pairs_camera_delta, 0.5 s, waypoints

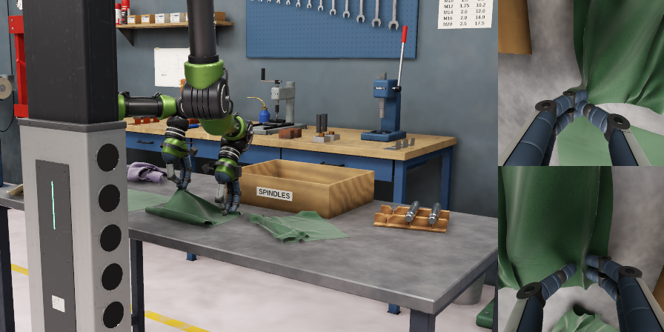R -63 127 1831, 1 98 20, 46 -18 87, 12, tips 0 -15 145, 12 14 147, -12 14 147. L -207 56 1924, 15 92 36, -60 38 -71, 0, tips 0 -3 142, 12 2 145, -12 2 144. Base. Camera 458, 0 -99 -17

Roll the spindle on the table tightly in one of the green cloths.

R: position x=-4 y=+3 z=-7 rotation rx=+0.1 ry=+0.0 rz=-0.1 grip=-12 thumb thumb_x=+0 thumb_y=+8 thumb_z=+1 index index_x=+0 index_y=-9 index_z=+0 middle middle_x=+0 middle_y=-10 middle_z=+0 | L: position x=+0 y=+0 z=+0 thumb thumb_x=+0 thumb_y=-22 thumb_z=-16 index index_x=+0 index_y=+20 index_z=-12 middle middle_x=+0 middle_y=+18 middle_z=-11 | base forward=+0 left=+0 turn_left=+0.0
